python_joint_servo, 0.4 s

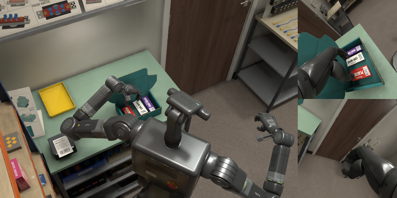R joints 12 45 5 108 76 -61 -26, 485 -303 1014, 34 25 -91, 73 54 42, 28, tips 15 26 124, 21 68 125, 4 68 125, -13 69 122, -28 71 109. L joints -24 58 34 129 73 -77 -6, 314 375 991, -3 2 -100, -90 43 3, 57, tips 15 -11 125, 24 -82 125, 6 -83 125, -10 -40 66, -21 -39 60. Torso joints 358. Base. Camera -598 -186 2360, 56 28 -78, 47 -88 2
right.servo_j([0.217, 0.782, 0.084, 1.879, 1.320, -1.067, -0.462])
right.gripper.move(0.028)
right.move_thumb(0.015, 0.026, 0.124)
right.move_index(0.021, 0.068, 0.125)
right.move_middle(0.004, 0.068, 0.125)
right.move_ring(-0.013, 0.069, 0.122)
right.move_little(-0.028, 0.071, 0.109)
left.servo_j([-0.422, 1.017, 0.589, 2.259, 1.279, -1.339, -0.101])
left.gripper.move(0.057)
left.move_thumb(0.015, -0.011, 0.125)
left.move_index(0.024, -0.082, 0.125)
left.move_middle(0.006, -0.083, 0.125)
left.move_ring(-0.010, -0.040, 0.066)
left.move_little(-0.021, -0.039, 0.060)
torso.move(0.358)
base.move(0.000, 0.000, 0.000)

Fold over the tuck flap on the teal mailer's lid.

right.move_ring(-0.012, 0.068, 0.122)
left.servo_j([-0.349, 1.081, 0.482, 2.231, 1.293, -1.297, -0.090])
left.move_ring(-0.010, -0.040, 0.065)
base.move(0.002, -0.003, 0.041)
